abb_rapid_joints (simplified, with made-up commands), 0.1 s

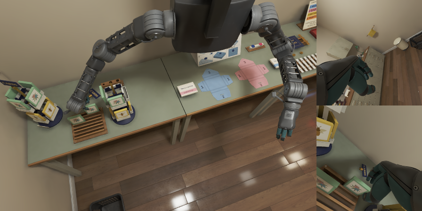R joints -23 56 8 55 48 -90 132, 106 -736 175, -4 15 -99, -97 -23 0, 36, tips 15 21 124, 23 72 125, 6 72 125, -10 41 66. L joints -15 44 6 126 39 -50 -21, 492 335 419, 42 20 -89, -76 60 -22, 24, tips 15 -27 125, 24 -66 126, 6 -66 125, -10 -40 66. Torso joints 691. Base. Camera 755 -281 1311, -47 3 -88, 8 100 -1
T_ROB_R: MoveAbsJ [-22.6,55.8,8.2,55.5,47.7,-89.7,132.1], v10, fine, tool0;
T_ROB_R: g_MoveTo 35.8;
T_ROB_R: Set_thumb [15.2,21.5,124.3];
T_ROB_R: Set_index [23.4,72.3,125.1];
T_ROB_R: Set_middle [6.4,72.3,125.4];
T_ROB_R: Set_ring [-9.7,40.6,66.0];
T_ROB_L: MoveAbsJ [-15.2,43.8,6.0,126.3,38.6,-50.3,-21.2], v10, fine, tool0;
T_ROB_L: g_MoveTo 24.1;
T_ROB_L: Set_thumb [15.0,-27.3,124.6];
T_ROB_L: Set_index [24.1,-66.3,125.7];
T_ROB_L: Set_middle [6.1,-66.4,125.2];
T_ROB_L: Set_ring [-10.0,-40.1,65.7];
Set_torso [691.3];
Set_base [0.0,0.0,0.0];

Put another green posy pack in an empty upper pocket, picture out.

T_ROB_R: MoveAbsJ [-20.3,55.1,6.7,49.0,46.9,-86.3,127.4], v300, fine, tool0;
T_ROB_R: g_MoveTo 35.5;
T_ROB_R: Set_thumb [15.3,21.4,124.3];
T_ROB_R: Set_index [23.4,72.6,125.1];
T_ROB_R: Set_middle [6.4,71.8,125.4];
T_ROB_R: Set_ring [-9.7,40.6,65.9];
T_ROB_L: MoveAbsJ [-15.2,43.8,6.0,126.3,38.5,-50.3,-21.2], v10, fine, tool0;
T_ROB_L: g_MoveTo 24.4;
T_ROB_L: Set_thumb [15.4,-27.1,124.7];
T_ROB_L: Set_middle [6.0,-67.3,124.5];
T_ROB_L: Set_ring [-10.1,-40.1,65.8];
